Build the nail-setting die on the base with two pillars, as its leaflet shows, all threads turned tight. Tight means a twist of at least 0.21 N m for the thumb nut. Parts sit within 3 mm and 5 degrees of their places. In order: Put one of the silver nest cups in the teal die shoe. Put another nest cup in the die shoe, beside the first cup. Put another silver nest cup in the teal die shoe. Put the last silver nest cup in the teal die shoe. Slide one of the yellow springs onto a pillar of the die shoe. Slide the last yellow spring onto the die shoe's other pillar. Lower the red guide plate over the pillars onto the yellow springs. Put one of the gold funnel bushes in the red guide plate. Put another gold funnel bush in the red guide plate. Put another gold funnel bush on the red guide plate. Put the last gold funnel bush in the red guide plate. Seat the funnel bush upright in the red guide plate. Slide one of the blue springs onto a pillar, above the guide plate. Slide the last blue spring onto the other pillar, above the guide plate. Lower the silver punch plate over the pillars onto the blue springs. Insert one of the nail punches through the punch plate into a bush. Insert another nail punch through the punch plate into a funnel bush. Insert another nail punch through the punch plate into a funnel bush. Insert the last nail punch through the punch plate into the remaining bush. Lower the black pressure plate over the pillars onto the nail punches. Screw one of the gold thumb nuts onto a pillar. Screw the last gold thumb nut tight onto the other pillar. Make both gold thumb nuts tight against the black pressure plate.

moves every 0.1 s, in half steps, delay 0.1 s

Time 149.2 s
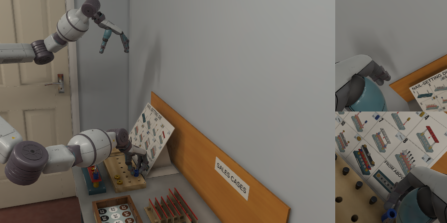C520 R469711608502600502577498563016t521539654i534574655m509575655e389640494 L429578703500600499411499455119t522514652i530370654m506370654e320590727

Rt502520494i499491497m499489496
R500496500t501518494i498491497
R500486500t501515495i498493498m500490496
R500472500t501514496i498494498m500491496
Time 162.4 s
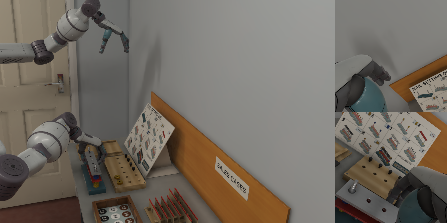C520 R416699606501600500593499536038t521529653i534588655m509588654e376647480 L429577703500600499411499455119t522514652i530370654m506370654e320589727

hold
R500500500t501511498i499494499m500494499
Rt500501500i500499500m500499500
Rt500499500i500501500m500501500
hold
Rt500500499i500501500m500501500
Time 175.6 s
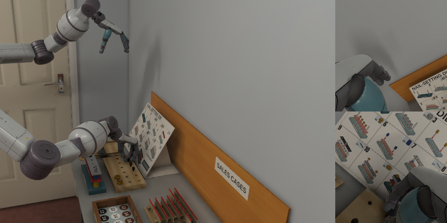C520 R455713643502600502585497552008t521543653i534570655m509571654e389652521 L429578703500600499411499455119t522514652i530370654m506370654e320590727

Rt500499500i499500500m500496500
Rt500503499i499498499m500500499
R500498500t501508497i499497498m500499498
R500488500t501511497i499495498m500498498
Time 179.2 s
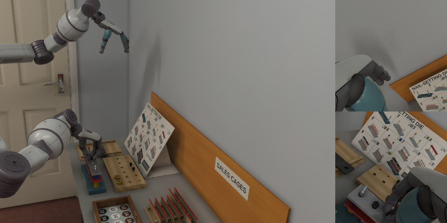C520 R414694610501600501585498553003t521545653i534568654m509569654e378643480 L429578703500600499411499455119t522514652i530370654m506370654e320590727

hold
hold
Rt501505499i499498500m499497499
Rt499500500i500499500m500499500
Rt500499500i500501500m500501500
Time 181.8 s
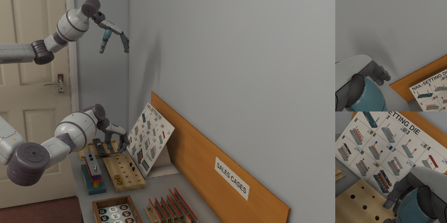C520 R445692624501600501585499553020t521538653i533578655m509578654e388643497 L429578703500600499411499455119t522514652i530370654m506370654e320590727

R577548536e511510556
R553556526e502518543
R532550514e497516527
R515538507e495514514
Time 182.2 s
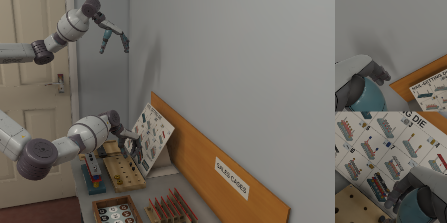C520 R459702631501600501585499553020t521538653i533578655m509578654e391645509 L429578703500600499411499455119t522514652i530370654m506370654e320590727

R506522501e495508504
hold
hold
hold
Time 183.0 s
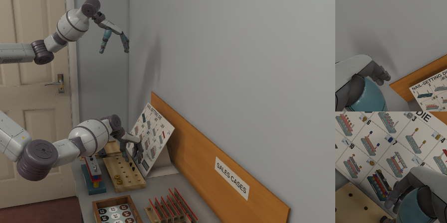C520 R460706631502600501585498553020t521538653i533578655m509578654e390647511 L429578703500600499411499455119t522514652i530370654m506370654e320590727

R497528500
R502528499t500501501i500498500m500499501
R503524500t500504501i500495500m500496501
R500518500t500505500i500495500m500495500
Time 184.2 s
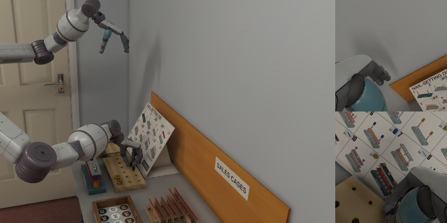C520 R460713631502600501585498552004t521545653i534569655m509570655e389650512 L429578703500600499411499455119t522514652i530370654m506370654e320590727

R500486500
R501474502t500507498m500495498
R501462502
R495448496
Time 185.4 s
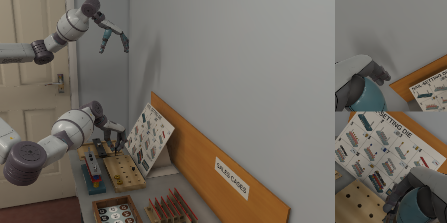C520 R440685617503600502585497552003t522546653i534568654m509570655e388640492 L429577703500600499411499455119t522514652i530370654m506370654e320589727

R413486437e470478428
R420492444e470478435
R432500453
R451504466
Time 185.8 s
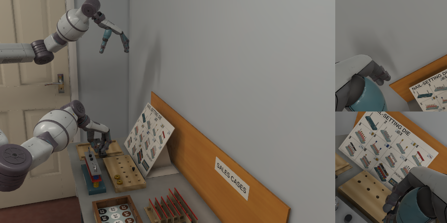C520 R423682605503600502585497552003t522546653i534568654m509570655e382636477 L429578703500600499411499455119t522514652i530370654m506370654e320589727

R469510478
R486508491
R495506496
hold
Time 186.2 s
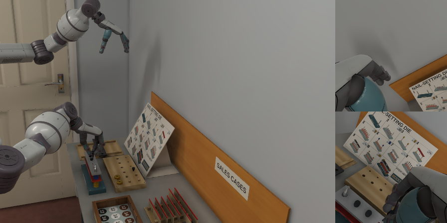C520 R418683601502600501585497552003t522546653i534568654m509570655e379634472 L429578703500600499411499455119t522514652i530370654m506370654e320590727

hold
hold
R499510498498498501500
R499522498
R499528498
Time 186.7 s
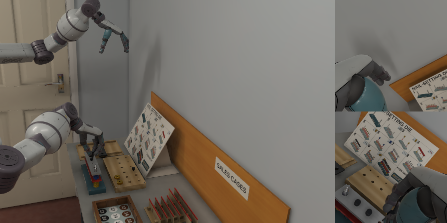C520 R417685601501600501585498553003t522546653i534568654m509570655e379634472 L429577703500600499411499455119t522514652i530370654m506370654e320589727

R500528500
R500530500
R500534500
R502530499
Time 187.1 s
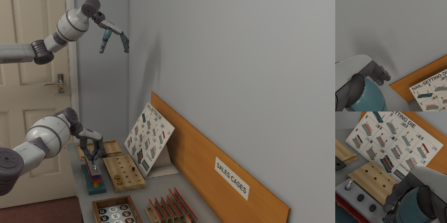C520 R417691601501600500585499553003t522546653i534568654m509570655e377636472 L429578703500600499411499455119t522514652i530370654m506370654e320589727

R500522500
R500512500
hold
hold
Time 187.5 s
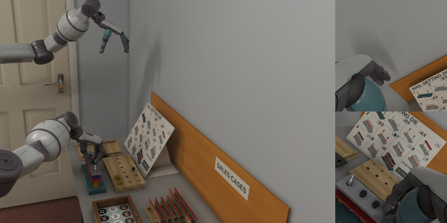C520 R417694601501600501585498553003t522546653i534568654m509570655e376638472 L429578703500600499411499455119t522514652i530370654m506370654e320589727

hold
Rt500505499i499498500m500497499
Rt500499500i500499500m500499500
Ri500501500m500501500
hold
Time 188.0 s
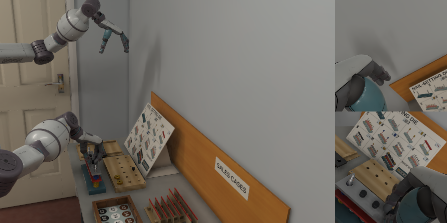C520 R417694601501600501585498553004t522545653i534569655m509571655e376638472 L429578703500600499411499455119t522514652i530370654m506370654e320589727

Rt500500499i500502500m500501500
Rt500499500m500501500
Rt500495500i500505500m500506500
Rt500493500i500508499m500507499
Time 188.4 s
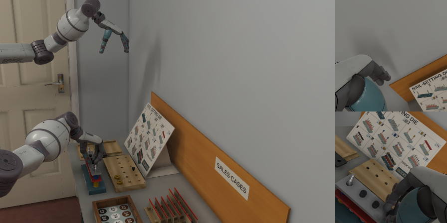C520 R417694601501600501585498553008t522543653i534571655m509572655e376638472 L429578703500600499411499455119t522514652i530370654m506370654e320589727

Rt500495500
Rt500498500i500503500m500501500
hold
hold
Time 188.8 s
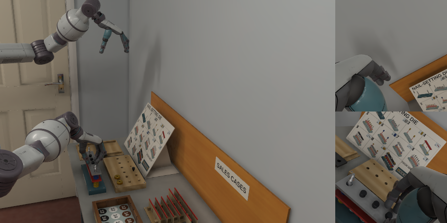C520 R417694601501600501585498553020t521538653i534578654m509578654e376638472 L429578703500600499411499455119t522514652i530370654m506370654e320589727

R500494500i500501500m500501500
R500482500m500501500
R508470504
R523466508
R548474519e524492522
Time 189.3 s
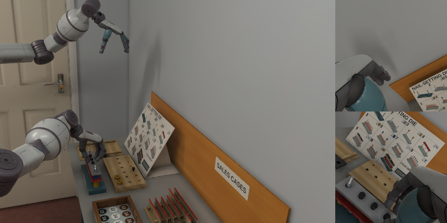C520 R418691601501600501585498553021t521538653i534579654m509579655e377637472 L429578703500600499411499455119t522514652i530370654m506370654e320589727

R577486531e531498539
R595500540e533506553
R604512541e531512557
R604522541e528516559
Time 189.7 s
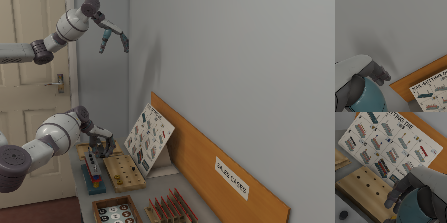C520 R431688606501600500585499553021t521538653i534579654m509579655e382637479 L429578703500600499411499455119t522514652i530370654m506370654e320589727

R604530541e526518563
R598534540e521516564
R591542538e517516562
R577550531e513518555
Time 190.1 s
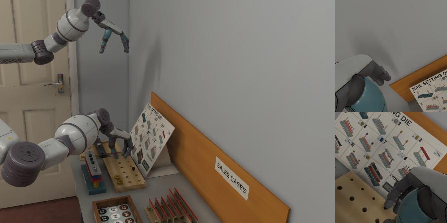C520 R452694614500600500585499553021t521538653i534579654m509579655e388640492 L429577703500600499411499455119t522514652i530370654m506370654e320590727

R558554522e506520543
R537544513e500516527
R519532506502502496500e497512512
R506520501
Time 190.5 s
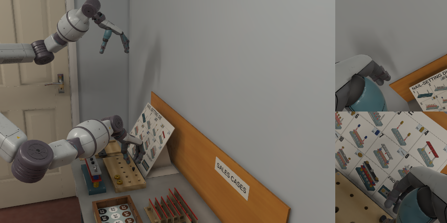C520 R464703619500600500585500553021t521538653i534579654m509579655e390643502 L429578703500600499411499455119t522514652i530370654m506370654e320590727

hold
hold
hold
hold
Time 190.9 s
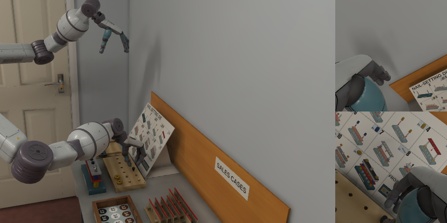C520 R465705620502600501585498552021t521538653i534579654m509579655e390644502 L429577703500600499411500455119t522514652i530370654m506370654e320590727

hold
R500500500
R500504500
R500514500
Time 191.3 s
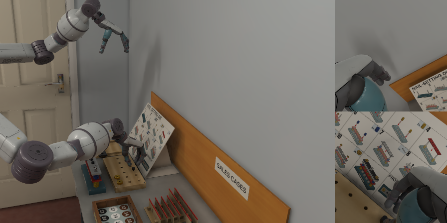C520 R465706620502600501585498552021t521538653i534579654m509579655e390644502 L429578703500600499411499455119t522514652i530370654m506370654e320590727

R500524500
R500530500
R498526501t500502500i500498500m500496500
R498520501t500504500i500496500m500495500
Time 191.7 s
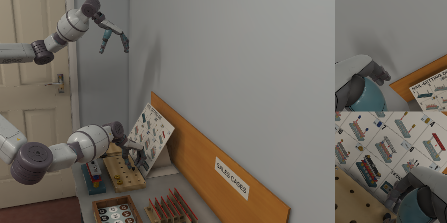C520 R465710619502600501585498552020t521538653i534579654m509579655e389645503 L429578703500600499411499455119t522514652i530370654m506370654e320590727

R500512500m500495500
R500506500t500503501i500496501m500495500
Rt500503501i500496501m500495500
Rt500504500i500495500m500495500
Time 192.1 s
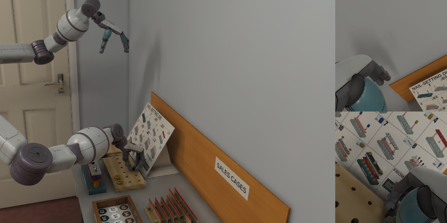C520 R465713619502600501585498552011t522542653i534574655m509572655e388647503 L429578703500600499411499455119t522514652i530370654m506370654e320590727

Rt500506500i500493500m500494500
Rt500501499i500493499m500500499
Rt500502499i499498499m500498499
R500500500t500507498i499498499m500496498
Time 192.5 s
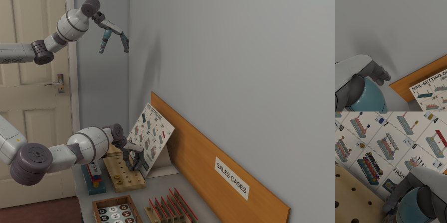C520 R465712620502600501585498552006t522543654i535568655m509569655e388647503 L429578703500600499411499455119t522514652i530370654m506370654e320590727

R500492500t501512497i499498499m500494498
R500480500
R500466500t500510497i499496498m499495498
R499454498t500509497
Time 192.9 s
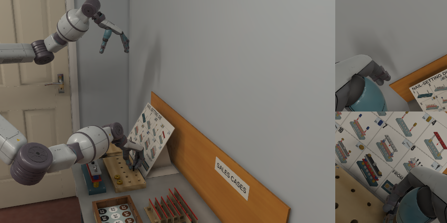C520 R465710620502600501585498552004t522545653i534569655m510569655e388646503 L429578703500600499411499455119t522514652i530370654m506370654e320590727

R490436493
R478420486e509466469
R457418472
R436428460t500510497m500494497
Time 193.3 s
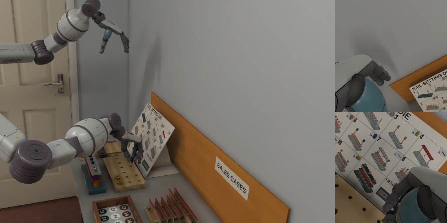C520 R462697618502600501585497552003t522545653i534569654m509569655e390642499 L429578703500600499411499455119t522514652i530370654m506370654e320590727

R420446447t500511497i499495499
R413456444t500512496i498494498m500493497
R411464441m499493497
R408476441e471466422
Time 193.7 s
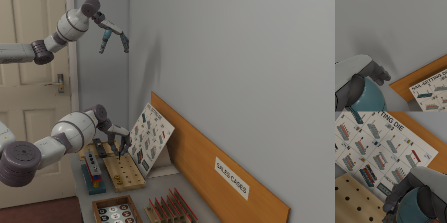C520 R446685608503600502585497552003t522545653i534569655m509569655e386637485 L429578703500600499411499455119t522514652i530370654m506370654e320590727

R408484441i499495498
R413490444
R425498453
R442502463
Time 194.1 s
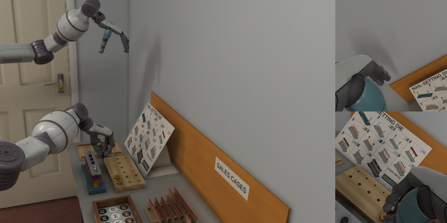C520 R429682597503600501585497552003t522545653i534569654m509568655e380631470 L429578703500600499411499455119t522514652i530370654m506370654e320589727

R462506475
R478510486t500510497m500494497
R491508494t500508498i499496499m500495498
hold
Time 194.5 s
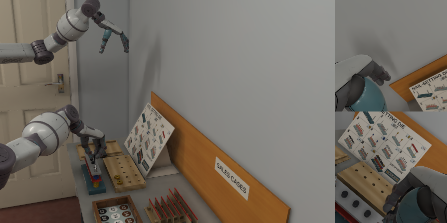C520 R421683592502600501585497552003t522545653i534569654m509568655e376628464 L429578703500600499411499455119t522514652i530370654m506370654e320589727

hold
hold
hold
R500510500
R498522501498498501500
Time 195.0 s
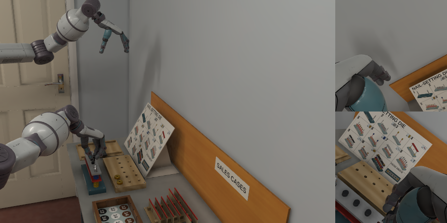C520 R421683592502600501585498552003t522545653i534569655m509569655e376628464 L429578703500600499411499455119t522514652i530370654m506370654e320589727

R498530501
R500528500
R502530499
R500532500
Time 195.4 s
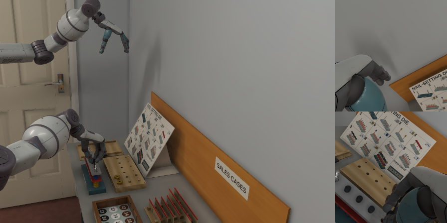C520 R421689592501600500585499553003t522545653i534569655m509569655e375630464 L429578703500600499411499455119t522514652i530370654m506370654e320589727

R500530500
R500524500e499502498
R500514500
R500504500502500499500
